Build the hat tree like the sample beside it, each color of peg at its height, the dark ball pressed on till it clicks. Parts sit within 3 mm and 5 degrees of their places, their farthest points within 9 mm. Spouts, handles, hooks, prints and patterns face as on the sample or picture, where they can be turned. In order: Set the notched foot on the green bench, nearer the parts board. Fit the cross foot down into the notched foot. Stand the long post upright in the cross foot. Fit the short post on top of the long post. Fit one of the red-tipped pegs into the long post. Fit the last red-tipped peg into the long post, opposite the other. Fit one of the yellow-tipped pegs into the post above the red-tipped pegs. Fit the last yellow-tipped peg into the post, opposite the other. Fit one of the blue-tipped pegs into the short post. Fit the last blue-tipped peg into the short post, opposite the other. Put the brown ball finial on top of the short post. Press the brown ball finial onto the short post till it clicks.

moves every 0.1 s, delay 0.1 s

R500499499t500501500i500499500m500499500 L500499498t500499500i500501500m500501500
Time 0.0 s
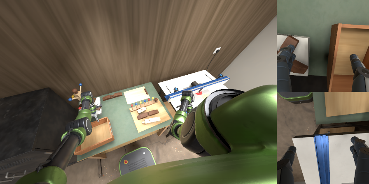C553 R614714346500600500463500593126t500425646i512574647m488574647e566650287 L401714341500600500536500407126t500575645i512426647m488426647e423627282

R499498499500499500500t500509500i500491500m500491500 L500499499500501500500t500491500i500509500m500509500
R498496499501497500500t500512500i500488500m500488500 L500498500500503501500t500488500i500512500m500512500
R496493499501492501500t500511499i500489499m500489499 L500497503500506503500t500489500i500511500m500511500
R494490499502487501500t500510499i500490499m500490499 L500496505499510505500t500489500i500511500m500511500
R492486500502482502500t500511500i500489500m500489500 L500496507498515507500t500489500i500511500m500511500
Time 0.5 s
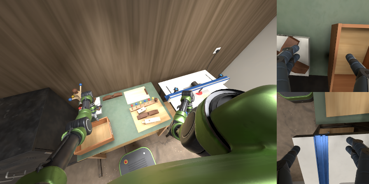C553 R614713346500600500460499592108t500437646i512562647m488562647e565650287 L401714342499600500534500406109t500564646i512438647m488438647e424627283

R490483500503478502500t500512500i500488500m500488500 L500495509498519509500t500489500i500511500m500511500
R489479501502476502500t500512500i500488500m500488500 L501494510498521510500t500489500i500511500m500511500
R487477501502475502500t500505500i500496500m500496500 L501494510498522510500t500489500i500511500m500511500
R485475503502475502500t500517499i500487500m500487500 L502495509497522510500t500489500i500511500m500511500
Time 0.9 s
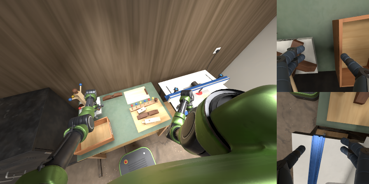C553 R610707347497600503437496577078t500452645i512547646m488547646e561652281 L400712346488599499511500401079t500549646i512452647m488452647e429624287

R483473504501476502500t500504500i500497500m500497500 L503495508497523510500t500489500i500511500m500511500
R481471508501476502500t500517498i500486499m500486499 L503494507496523510500t500489500i500512500m500512500
R479469512501476502500t500495500i500502500m500502500 L504493507496522511500t500488500i500512500m500512500
R478469519501475502500 L505492506495521511500t500488500i500512500m500512500
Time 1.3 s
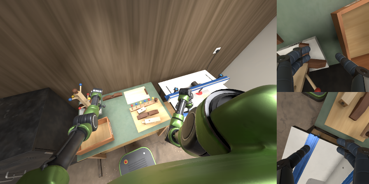C553 R604698349493600503417493556056t500465645i512537646m488537646e558653279 L401711349476597499484495401052t500535646i512466647m488466647e434624289

R477468525502475502500t500491501 L506491505494521511500t500487500i500513500m500513500
R476469532502475501500 L507490504493521511500t500487500i500513500m500513500
R475471537502476501500 L508489504492521511500
R474474542503476500500 L508488504492521511500t500489496i500508497m500508497
